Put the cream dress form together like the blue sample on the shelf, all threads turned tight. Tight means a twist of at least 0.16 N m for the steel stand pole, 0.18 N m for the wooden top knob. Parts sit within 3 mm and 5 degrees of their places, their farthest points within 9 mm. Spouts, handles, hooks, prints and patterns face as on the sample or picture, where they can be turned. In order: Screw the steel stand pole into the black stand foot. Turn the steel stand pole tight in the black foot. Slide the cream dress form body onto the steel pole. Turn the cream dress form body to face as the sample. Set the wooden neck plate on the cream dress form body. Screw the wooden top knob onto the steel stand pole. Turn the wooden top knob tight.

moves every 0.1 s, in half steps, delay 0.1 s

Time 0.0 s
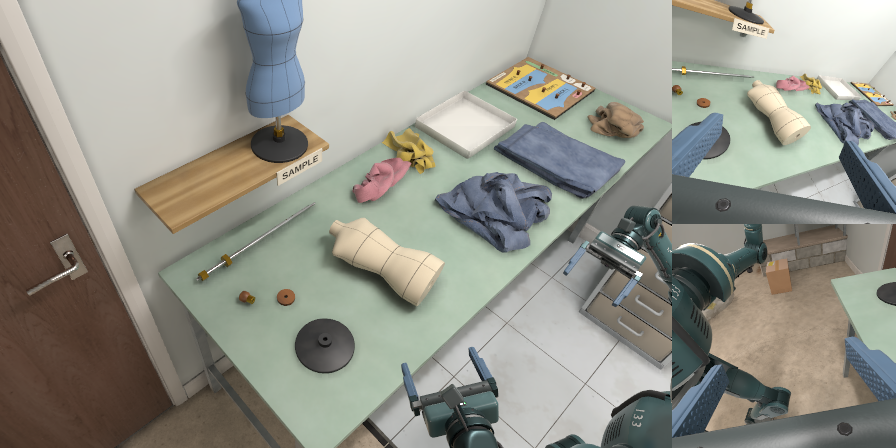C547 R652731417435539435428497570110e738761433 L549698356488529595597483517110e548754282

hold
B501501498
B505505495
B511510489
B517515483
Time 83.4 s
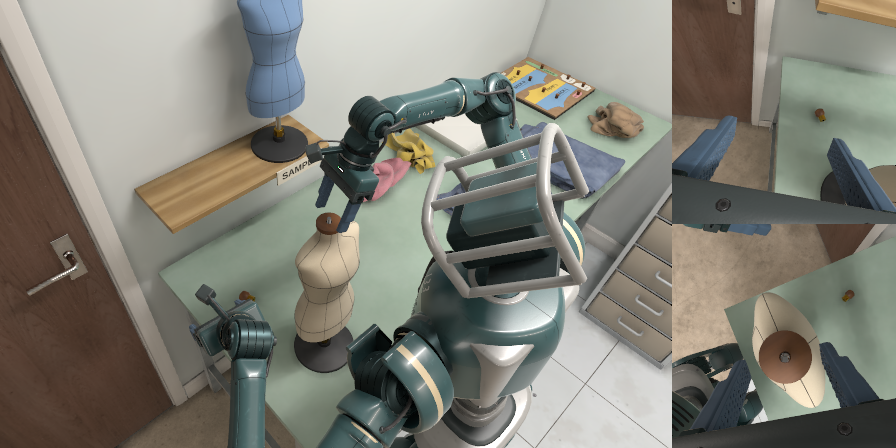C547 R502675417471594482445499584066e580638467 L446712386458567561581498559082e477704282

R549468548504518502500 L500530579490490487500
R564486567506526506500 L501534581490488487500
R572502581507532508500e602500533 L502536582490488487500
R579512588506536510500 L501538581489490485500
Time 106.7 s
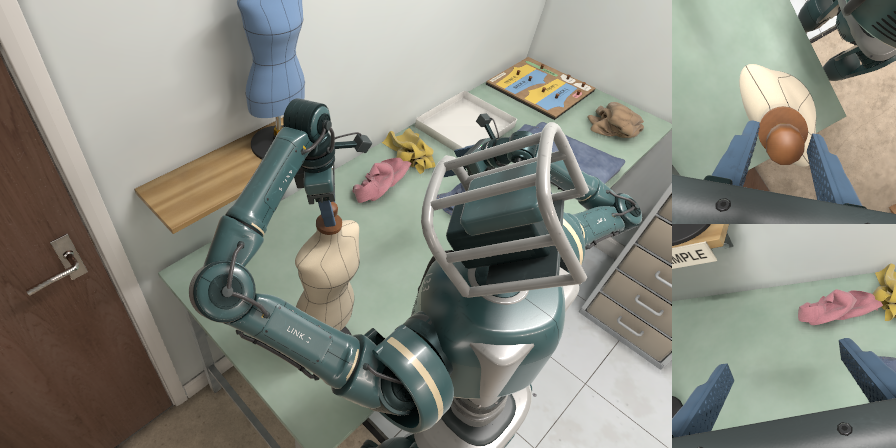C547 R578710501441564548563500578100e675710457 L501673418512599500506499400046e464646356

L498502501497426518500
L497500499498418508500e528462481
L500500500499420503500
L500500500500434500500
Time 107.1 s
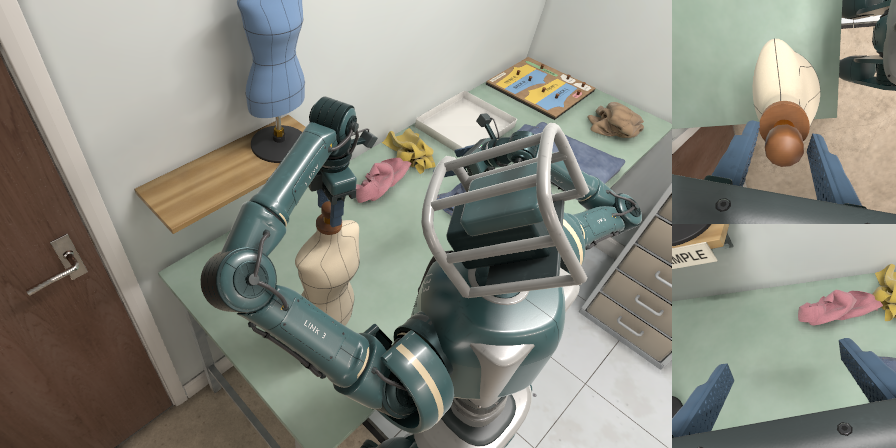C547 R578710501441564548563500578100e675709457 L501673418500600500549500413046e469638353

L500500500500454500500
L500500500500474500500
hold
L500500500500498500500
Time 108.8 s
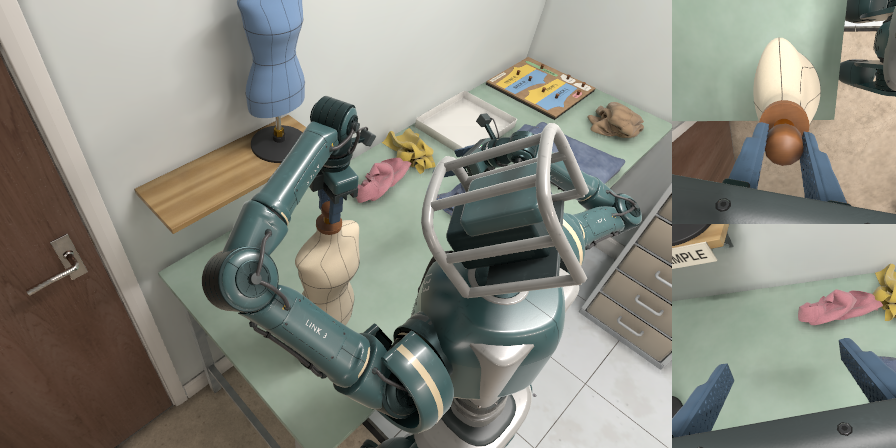C547 R577710501441564548563500578100e675710457 L501673418500600500539500408030e469639354

L501502502499604498500e494508506
L500504500499606498500e498502501
L500504500499606498500e497506502
L500504500499604498500e498504501
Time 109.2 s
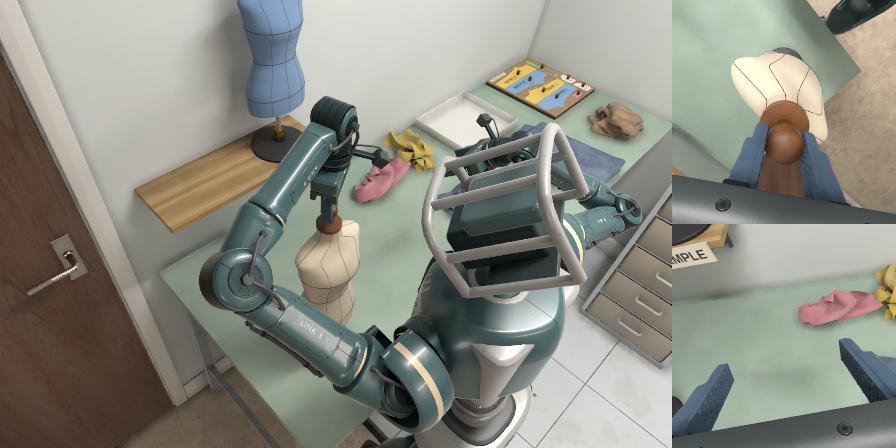C547 R577710501441564548563500578100e675709457 L501673418500600500456500410030e467642355

L498504501499604498500e498504504
L500504500499606498500e499500503
L500504500500602500500
L501504502500590500500e491516512
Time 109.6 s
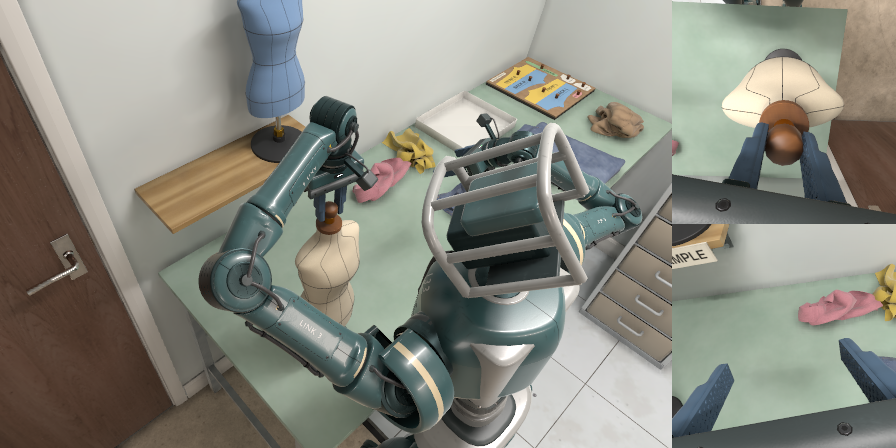C547 R578710501441564548563500578100e675709457 L501673418500600500406500466030e467643356

L499504503499576498500
L500504500499558498500
L500504500500540500510
L501504502500522500509
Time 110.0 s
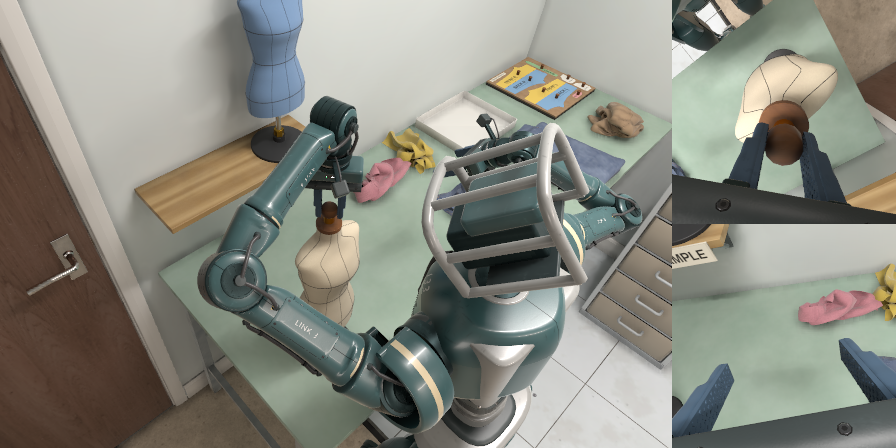C547 R578710501441564548563500578100e675709457 L501673418500600500401500515030e465646359

hold
L500500500
hold
hold
L500500500500454500500e509484488
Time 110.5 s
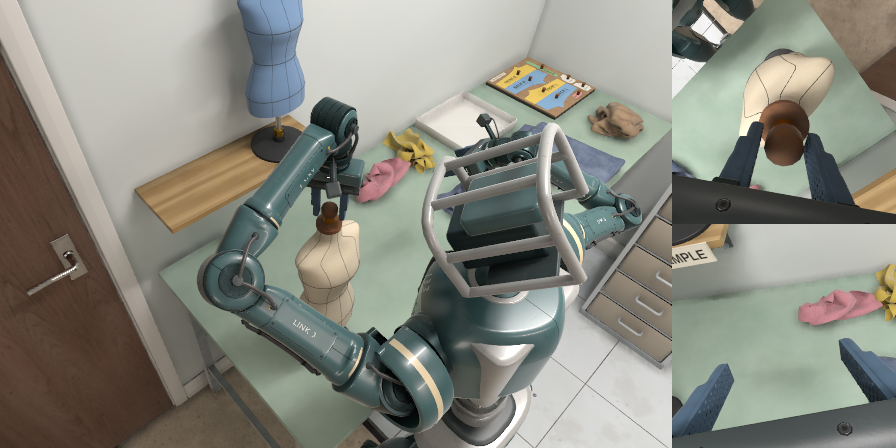C547 R577710501441564548563500578100e675709457 L501673418500600500402500521039e465646359

L500498500500408500500
L499498498500388500500e517468478
L499498498500388500500
L500500500501388502500e520470479
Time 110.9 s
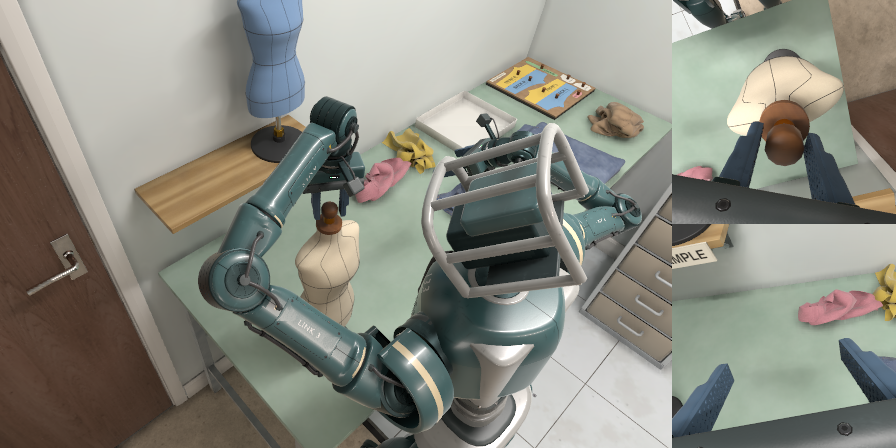C547 R577710501441564548563500578100e675709457 L501673418500600500408500460039e468641355

L500500500501386502500
L502498499500386500500e525470479
L500498500500388500500
L499498498500388500500e528470481
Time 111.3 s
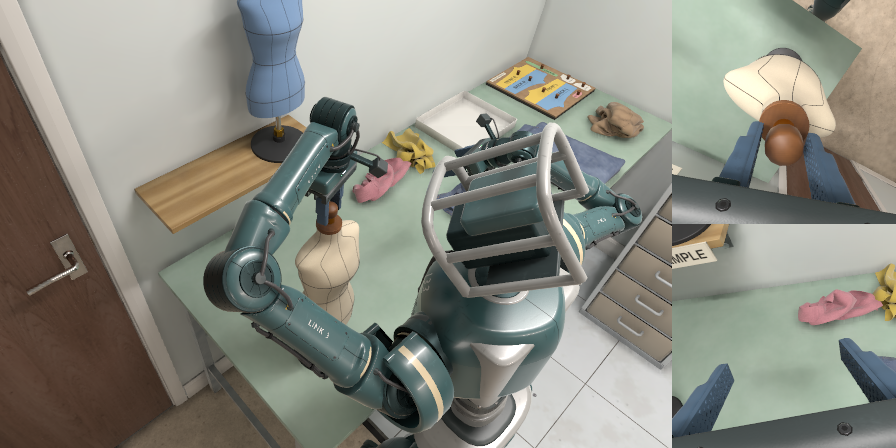C547 R577710501441564548563500578100e675709457 L501673418500600500467500405039e473635351

L499500498501388502500
L502500499501386502500e533470481
L502500499500388500500
L500500500500388500500
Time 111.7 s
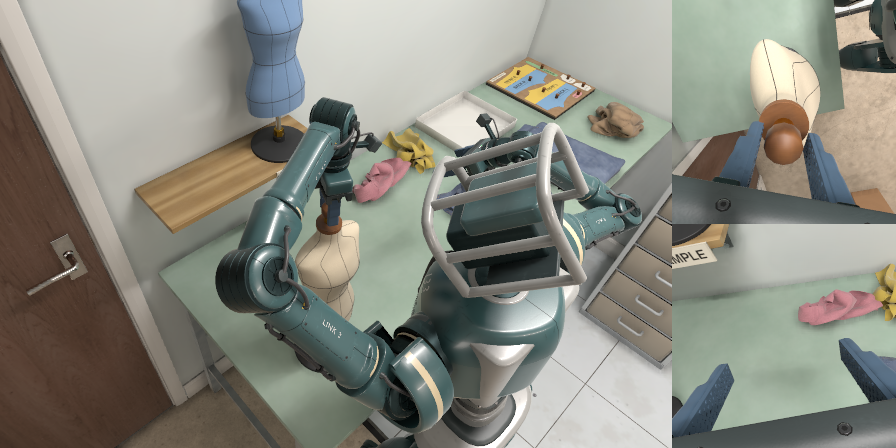C547 R577710501441564548563500578100e675709457 L501673418500600500538500407039e478630348

L498500501501388502500e523484491
L500500500501386502500e510492497
L500500500500386500500e503498501
L500500500500388500500e503498501
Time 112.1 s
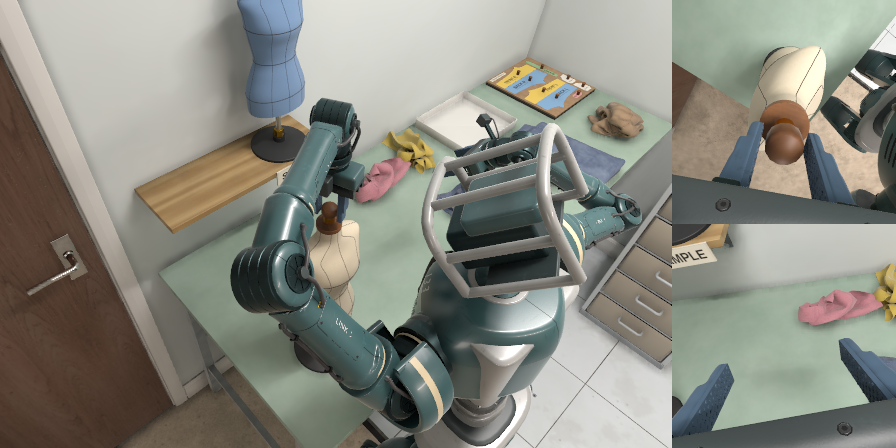C547 R577710501441564548563500578100e675709457 L501673418500600500594500465039e482626346

L500500500498388501500e501500502
L500498500499388503500e498500501
L500500500501388502500e497502502
L500500500501386502500e497502499
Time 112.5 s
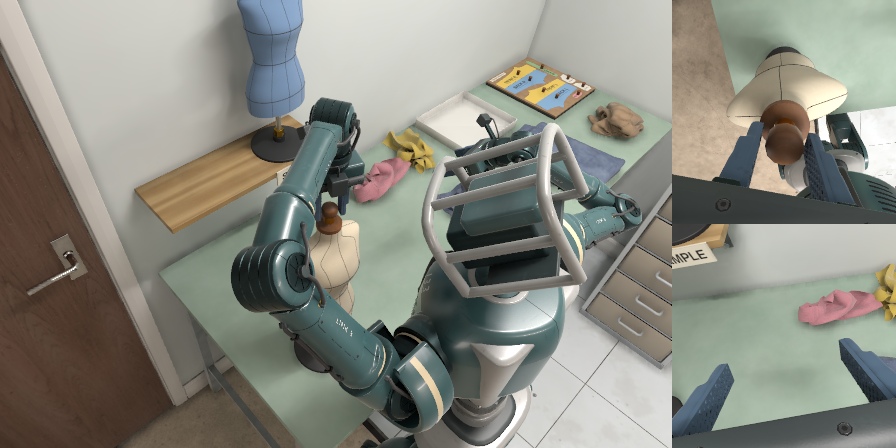C547 R577710501441564548563500578100e675709457 L501673418500600500590500544039e482626346

L500500500500386500500e502498499
L500500500500386500500e504496500
L500500500500388500500e502500499
L500500500500388500500e497504502
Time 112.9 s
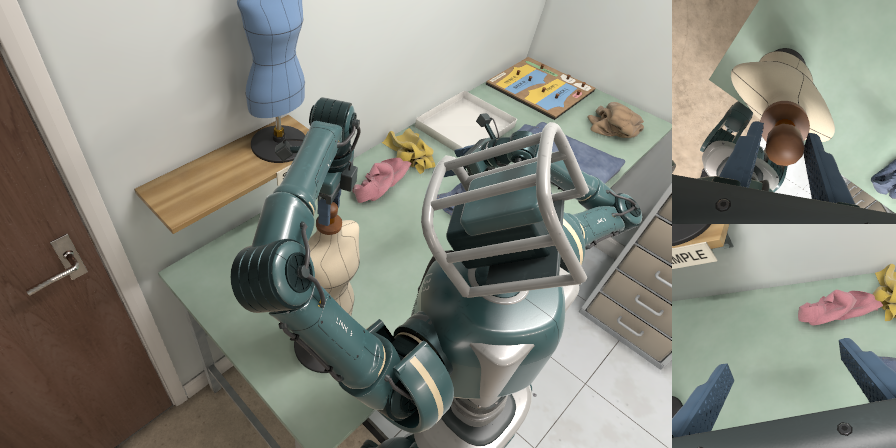C547 R577710501441564548563500578100e675709457 L501673418500600500518500598039e482626346

L500500500500390500500e497502502
L500500500498402501500e501498502
L500500500498418501500
L500500500501438502500
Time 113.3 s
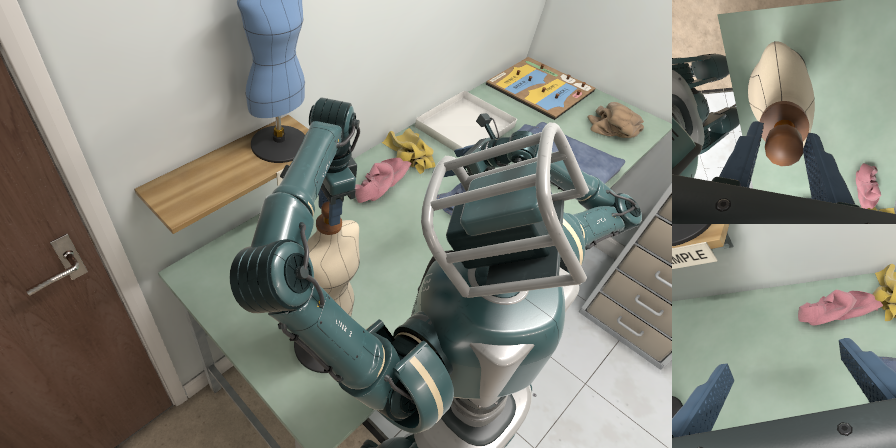C547 R577710501441564548563500578100e675709457 L501673418500600500447500585039e483626346

L500500500501456502500
L500500500500476500500
hold
L500500500
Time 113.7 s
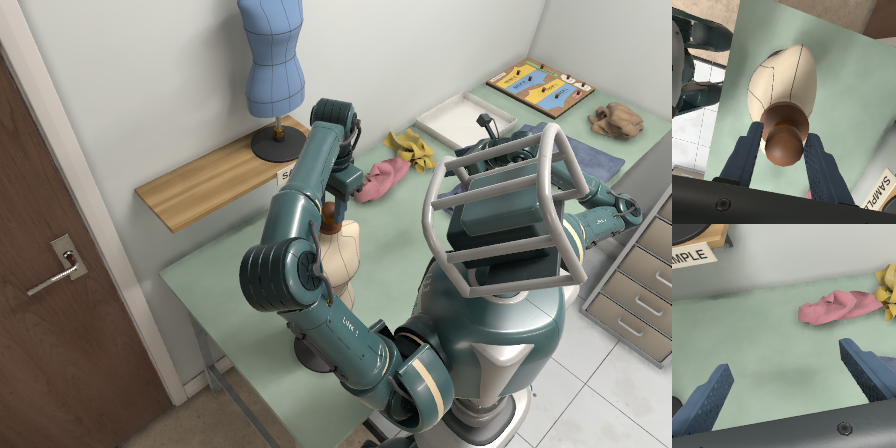C547 R577710501441564548563500578100e675709457 L501673418500600500426500567039e485624345

L500500500500502500461
hold
hold
hold
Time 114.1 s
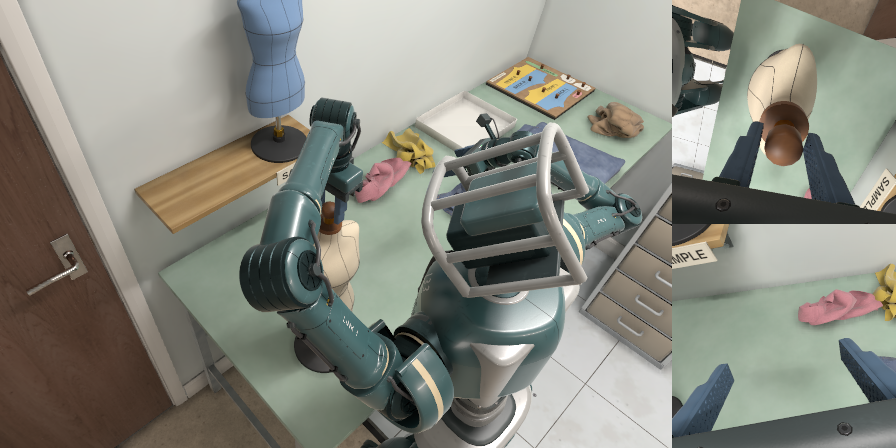C547 R577710501441564548563500578100e675709457 L501673418500600500426500567039e485624345

hold
hold
hold
hold
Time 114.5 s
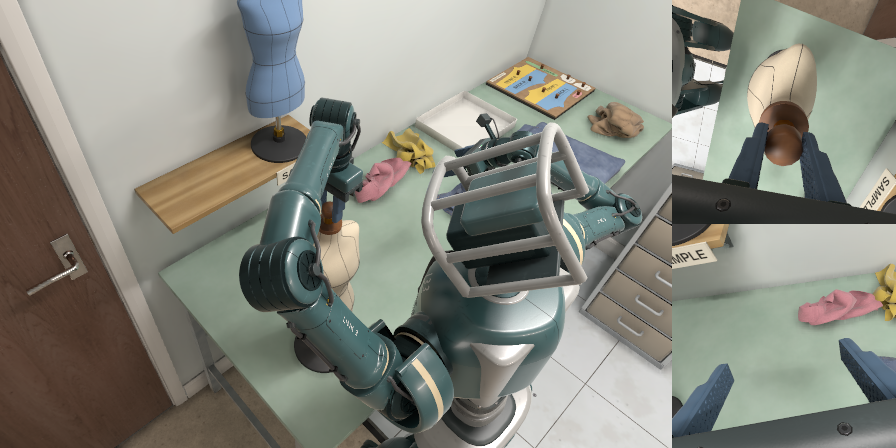C547 R577710501441564548563500578100e675709457 L501673418500600500426500567030e485624345

L500502500500546500500
L500502500500592500500
L500502500499612498500
L500502500499612498500
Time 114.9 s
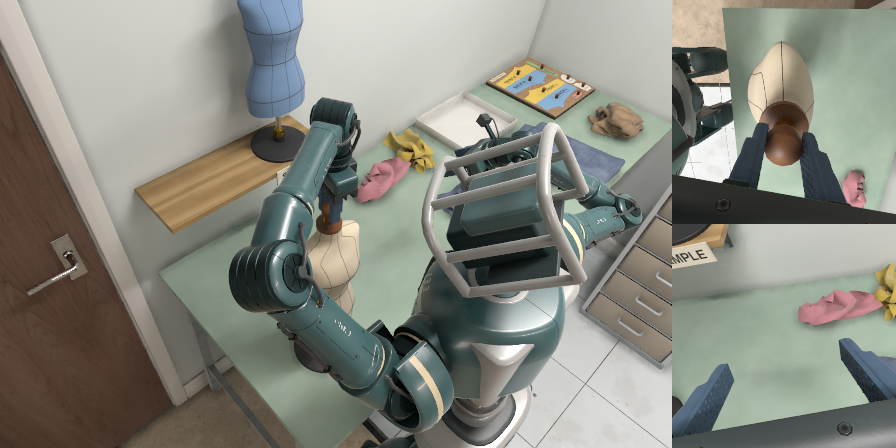C547 R577710501441564548563500578100e675709457 L501673418500600500460500592030e481627346

L502504499499614498500e469528514
L502504499499614498500
L502504499499614498500
L499504498499614498500
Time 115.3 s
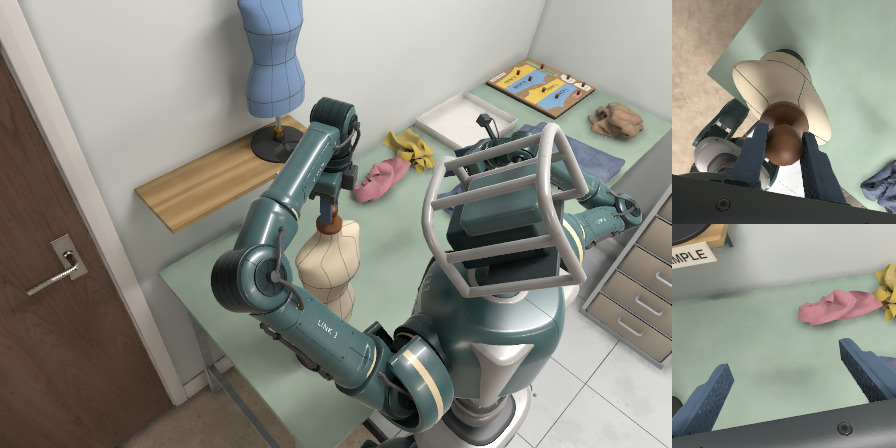C547 R577710501441564548563500578100e675709457 L501673418500600500549500587030e473634350

L499504498499614498500
L501504497499614498500e478528518
L501504497499614498500
L501504497499614498500e488518512
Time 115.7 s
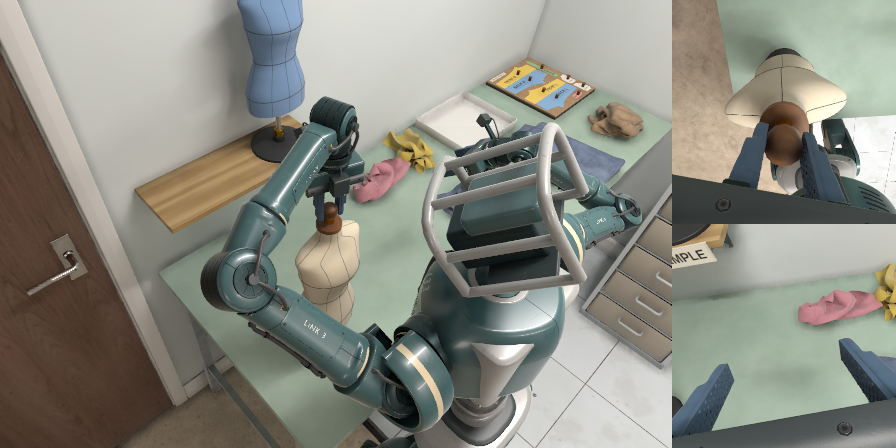C547 R578710501441564548563500578100e675709457 L501673418500600500595500533030e469639353

L499504498499614498500e493512508
L499504498499612498500e497504502
L499504498497612499500e500498500
L499504498497614499500e498502501
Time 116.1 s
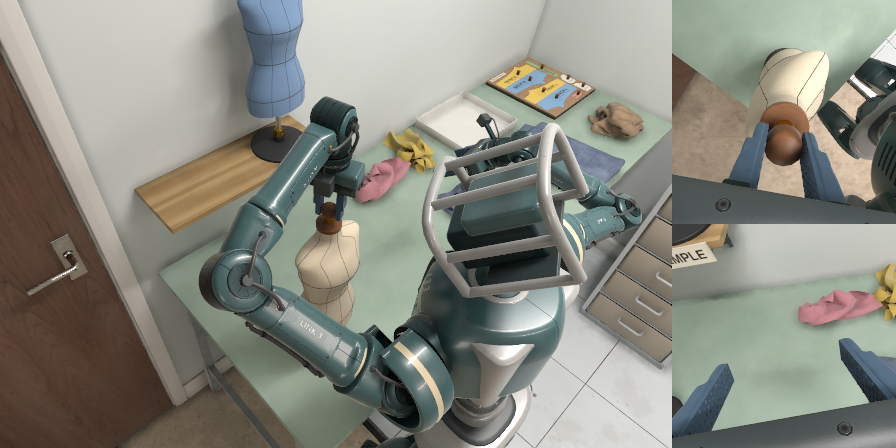C547 R578710501441564548563500578100e675709457 L501673418500600501588501453030e467642355

L499504498497614499500e500502500
L499504498497614499500e497504502
L499504498497614499500e498504501
L499504498497614499500e502498499
